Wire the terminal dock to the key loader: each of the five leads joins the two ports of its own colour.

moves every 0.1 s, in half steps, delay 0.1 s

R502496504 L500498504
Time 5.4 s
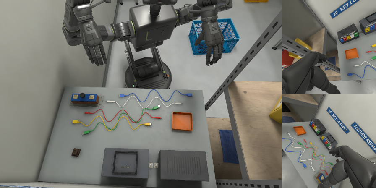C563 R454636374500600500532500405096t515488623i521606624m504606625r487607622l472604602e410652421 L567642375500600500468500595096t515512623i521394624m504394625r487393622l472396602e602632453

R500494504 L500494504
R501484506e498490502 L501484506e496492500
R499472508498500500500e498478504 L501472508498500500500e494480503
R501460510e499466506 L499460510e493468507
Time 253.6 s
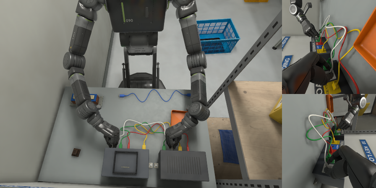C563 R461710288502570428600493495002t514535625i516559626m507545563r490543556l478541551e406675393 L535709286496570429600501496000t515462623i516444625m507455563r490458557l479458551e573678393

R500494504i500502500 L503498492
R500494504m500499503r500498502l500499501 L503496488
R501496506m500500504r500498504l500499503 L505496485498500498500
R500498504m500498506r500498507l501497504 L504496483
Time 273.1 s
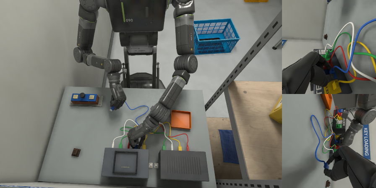C563 R460705338454573450574500432005t513531625i516558626m506544566r490542558l479540553e407695423 L490709286495573432600505499004t515468624i520441626m507455563r490457556l478458551e555671382

Lt499501500i496499500
Lt500501499i499498499
Lt500502499i499498499
Lt500503499i499497499
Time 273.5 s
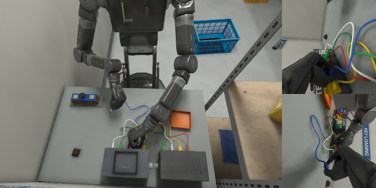C563 R460705338454573450574500432005t513531625i516558626m506544566r490542558l479540553e407695423 L490709286495573432600505499008t514470624i516439625m507455563r490457556l478458551e555671382

Lt500503500
Lt501501500m500501503r500501502l500501502
Lt501499501m500501504r500501504
L502498504i500499501m500503506r501503505l501502506
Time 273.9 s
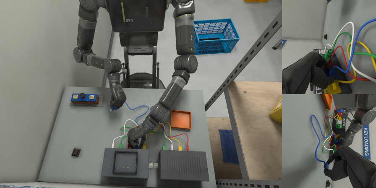C563 R460705338454573450574500432005t513531625i516558626m506544566r490542558l479540553e407695423 L490709286495573432600505499011t515472624i515436625m507456565r490458558l478459552e555671382

L501496506m499500507r500501506l501501503
L501496508m499499505l501502504
L501494508m500499503r500499504l501501503
Lm500500502r500500502
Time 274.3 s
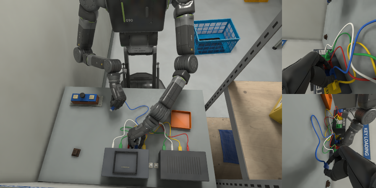C563 R460705338454573450574500432005t513531625i516558626m506544566r490542558l479540553e407695423 L490709287495573432600505499010t515471624i515435626m506456571r490459564l479461557e556672383

L500496504m500500502r500500502
Lm500500502l500500501
Lm500500502l500500501
hold
L500496504
R500496502 L502478518
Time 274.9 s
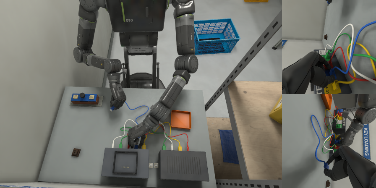C563 R460705338454573450574500432005t513531625i516558626m506544566r490542558l479540553e407695423 L490708287495573432600505499010t515471624i515435626m506457574r490459566l479461559e556672383

R500492502 L504460538
R502490502 L513452569502498502500
R502490504 L524460592504496502500
R502492504 L543474606510494501500
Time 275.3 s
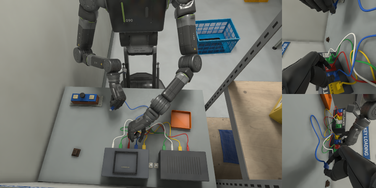C563 R460704338454573450574500432005t513531625i516558626m506544566r490542558l479540553e407695423 L492701298496574433600506500010t515471624i515435626m506457574r490459566l479461559e566676388

R500492502 L559484606514490501500
R500492502 L571492603518488500500
R500492502 L573494603518488500500
R502492502 L575494603518488500500
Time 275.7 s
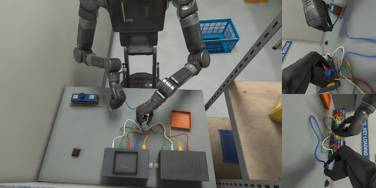C563 R460703339454573450574500432005t513531625i516558626m506544566r490542558l479540553e407694422 L504699318500580440600506507010t515471624i515435626m506457574r490459566l479461559e581680399

R500492500 L577494603518486500500
R500492502 L577496601520486500500
R500492502 L577496601520486500500
R500492502 L577496603520486500500
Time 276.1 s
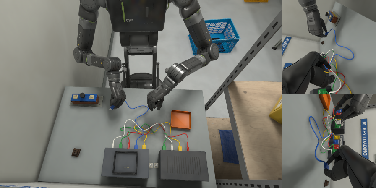C563 R460702339454573450574500432005t513531625i516558626m506544566r490542558l479540553e407694422 L519699338505586450598504517010t515471624i515435626m506457574r490459566l479461559e596680412

R500492500 L575496603518486500500
R500492500 L575496603518486498500
L573496599518488500500e573454583
R498494502 L565496586518490500500e564450576
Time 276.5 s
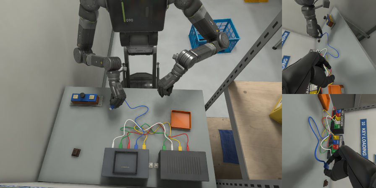C563 R460700339454573450574500432005t513531625i516558626m506544566r490542558l479540553e408694421 L533698357509591460597502526010t515471624i515435626m506457574r490459566l479461559e610673427

R498494500 L554496571516490500500
R498494500 L533496543
hold
hold
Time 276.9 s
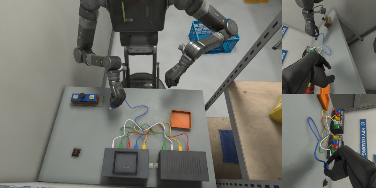C563 R460700339453573450574500432005t513531625i516558626m506544566r490542558l479540553e408694421 L541698367510594467595500530010t515471624i515435626m506457574r490459566l479461559e618666436

L498500498
hold
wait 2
R498500498 L498500498
hold
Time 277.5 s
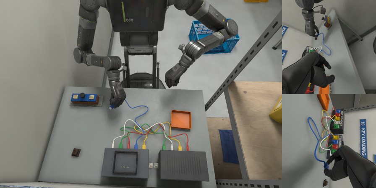C563 R460700339454573450574500432005t513531625i516558626m506544566r490542558l479540553e408694421 L541698367510594467595500530010t515471624i515435626m506457574r490459566l479461559e618666436

hold
hold
B500501501
B506506510
B515517526
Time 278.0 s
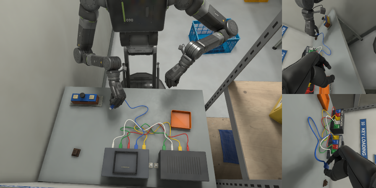C563 R460700338454573450574500432005t513531625i516558626m506544566r490542558l479540553e408694420 L541698367510594467595500530010t515471624i515435626m506457574r490459566l479461559e618667436

B526530544
B532538555
B532539556
B527532546
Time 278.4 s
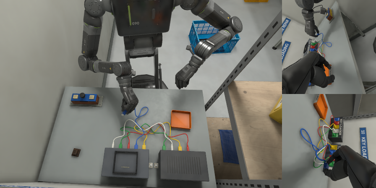C563 R487700324461573444582500442005t513531625i516558626m506544566r490542558l479540553e428694396 L564698363515594469591500542010t515471624i515435626m506457574r490459566l479461559e633666443

B517520529
hold
hold
hold
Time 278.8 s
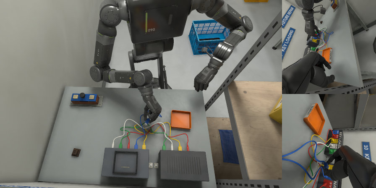C563 R505700319464573442586501448005t513531625i516558626m506544566r490542558l479540553e435694390 L578699363516594470587500549010t515471624i515435626m506457574r490459566l479461559e638667445

hold
hold
hold
hold
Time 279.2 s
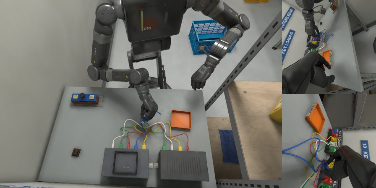C563 R503700319464573442586500448005t513531625i516558626m506544566r490542558l479540553e435694389 L576698363517594470587500548010t515471624i515435626m506457574r490459566l479461559e638667446

hold
hold
R527500491498492498500
R562500480498484498500
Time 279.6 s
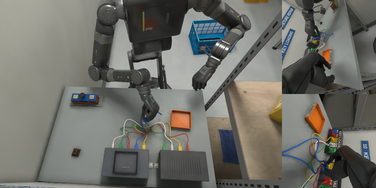C563 R503700319464573442586500448005t513531625i516558626m506544566r490542558l479540553e436694389 L577698363516594470588500548010t515471624i515435626m506457574r490459566l479461559e638667446

R593500470498478498500
R607500467498476498500
R613500466496476496500i501493498
R613500464496476496500t502510497i501491497m500500499l500501499
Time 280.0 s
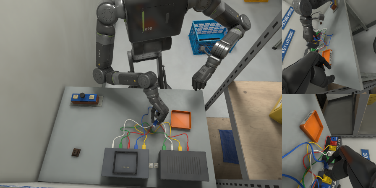C563 R521700313474572436592499461005t513531625i516558626m506544566r490542558l479540553e448693381 L577698363517594470587500548010t515471624i515435626m506457574r490459566l479461559e638667446

R611498464495476494500t502512497i502490497m500500498r500501498
R611498464495474494500t502513496i502488496l500501498
R611498464496474496500t502514496i502487496
R609500463498476496500t502516495i502485495m500501499
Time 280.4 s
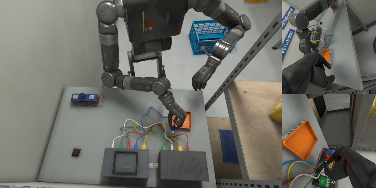C563 R544700306486571431597496476005t513532624i516558626m506544564r490543557l478542552e461689373 L577698363517594470587500548010t515471624i515435626m506457574r490459566l479461559e638667446

R596508458498478496500t503516495
R577516452498480496500r500500499
R547526449498482496500m500500499
R525530449498486496500
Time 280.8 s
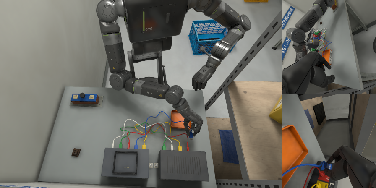C563 R562702297496570428599495489005t513532624i516558626m506545563r490543556l478542551e472682367 L577698363516594470587500548010t515471624i515435626m506457574r490459566l479461559e638667446

R505532453498490496500
R498526462498492498500
R496516476
Rt502511497i502489496
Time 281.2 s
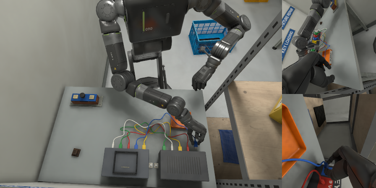C563 R564708289502569428600493496005t513532624i516558626m506545563r490543556l478542551e473679364 L577698363516594470588500548010t515471624i515435626m506457574r490459566l479461559e638667446

Rt502508498i501493498
R498496502500500498500m500500501r500500501l500500501
Rt502508498i501492498m500499502
Rr500500502
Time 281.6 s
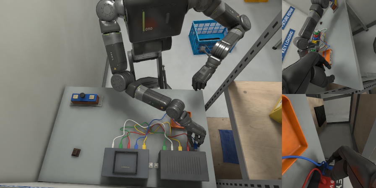C563 R564709288502569427600493496005t513532624i516559626m506545563r490543556l478542551e473679364 L577698363516594470588500548010t515471624i515435626m506457574r490459566l479461559e638667446

R498498498502500500500
R499498490504502500500
R501498486504504500500
R501498488
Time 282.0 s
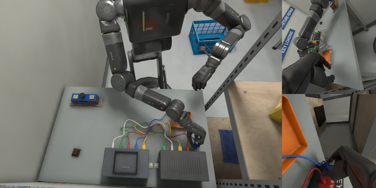C563 R564709287502570429600493496005t514532624i516559626m507544564r490543558l478542552e474678363 L577698363516594470588500548010t515471624i515435626m506457574r490459566l479461559e638667446

R497498494
R494496497
R496496496
R500498498
